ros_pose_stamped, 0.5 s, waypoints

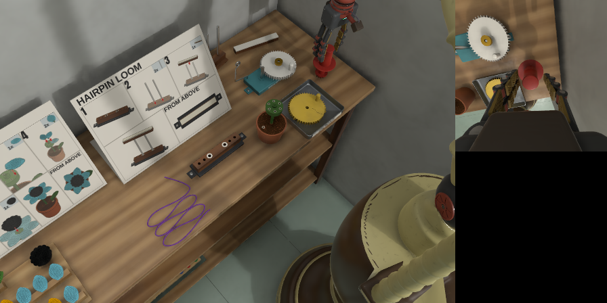R 661 -167 126, -1 0 -100, 4 -100 0, 60. Base. Camera -13 569 1145, 42 -24 -87, -47 -88 1
pose: {position: {x: 0.6610, y: -0.1668, z: 0.1258}, orientation: {x: 1.000, y: 0.020, z: -0.005, w: 0.000}}
gripper: {position: 0.0604}
base: {forward: 0.0000, left: 0.0000, turn_left: 0.000}

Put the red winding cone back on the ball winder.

pose: {position: {x: 0.6614, y: -0.1668, z: 0.1256}, orientation: {x: 1.000, y: 0.025, z: -0.003, w: -0.001}}
gripper: {position: 0.0244}
base: {forward: 0.0003, left: 0.0004, turn_left: 0.000}
